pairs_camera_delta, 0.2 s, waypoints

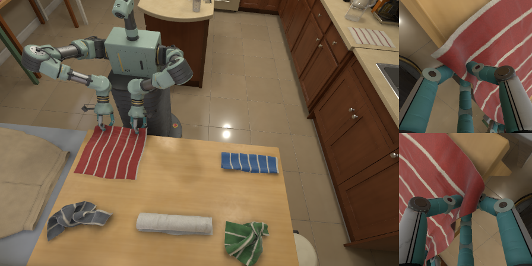R -517 -23 1167, -10 93 35, 2 -35 94, 0, tips 0 -12 141, 5 2 139, -5 4 140. L -338 -9 1169, -10 92 38, -3 38 -92, 0, tips 0 9 145, 4 -3 144, -6 -4 144. Base. Camera 1848, 7 -57 -82

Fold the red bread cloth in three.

R: position x=+0 y=-3 z=-2 rotation rx=+0.5 ry=+0.4 rz=-0.2 grip=+3 thumb thumb_x=+0 thumb_y=+14 thumb_z=-7 index index_x=-16 index_y=-9 index_z=-11 middle middle_x=+17 middle_y=-11 middle_z=-13 | L: position x=+0 y=+0 z=+0 grip=+22 thumb thumb_x=+0 thumb_y=-21 thumb_z=-14 index index_x=-25 index_y=+15 index_z=-22 middle middle_x=+25 middle_y=+15 middle_z=-22 | base forward=+0 left=+0 turn_left=+0.0
